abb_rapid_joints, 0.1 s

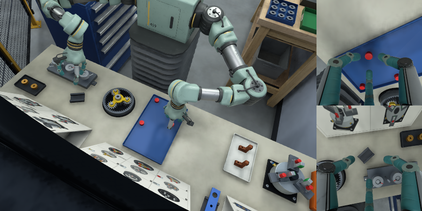R joints 89 51 -83 123 -148 117 -22, 494 -255 147, 35 -11 -93, -58 -80 -12, 77, tips 0 -47 147, 41 23 146, -40 23 147. L joints 75 50 -79 117 -137 115 32, 437 242 55, 0 0 -100, 100 9 0, 49, tips 0 33 147, 28 -16 146, -28 -16 146. Torso joints 378. Base. Camera 886 322 896, -50 -18 -85, -44 89 7
T_ROB_R: MoveAbsJ [88.8,51.3,-82.9,123.0,-147.9,116.5,-21.8], vmax, fine, tool0;
T_ROB_R: g_MoveTo 77.3;
T_ROB_R: Set_thumb [0.0,-46.9,146.6];
T_ROB_R: Set_index [40.5,23.3,146.3];
T_ROB_R: Set_middle [-40.2,23.1,146.6];
T_ROB_L: MoveAbsJ [75.0,50.5,-79.2,116.6,-137.0,114.6,32.2], vmax, fine, tool0;
T_ROB_L: g_MoveTo 48.9;
T_ROB_L: Set_thumb [0.0,32.5,146.6];
T_ROB_L: Set_index [27.9,-16.1,146.4];
T_ROB_L: Set_middle [-28.2,-16.3,146.2];
Set_torso [378.2];
Set_base [0.0,0.0,0.0];

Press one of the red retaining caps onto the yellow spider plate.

T_ROB_R: MoveAbsJ [87.8,59.6,-82.9,124.2,-152.0,110.0,-24.8], vmax, fine, tool0;
T_ROB_R: g_MoveTo 77.5;
T_ROB_R: Set_index [40.4,23.3,146.4];
T_ROB_R: Set_middle [-40.4,23.1,146.2];
T_ROB_L: MoveAbsJ [74.1,50.6,-79.2,116.5,-137.3,113.7,32.4], vmax, fine, tool0;
T_ROB_L: g_MoveTo 49.0;
T_ROB_L: Set_index [27.7,-16.1,146.6];
T_ROB_L: Set_middle [-28.6,-16.3,146.2];
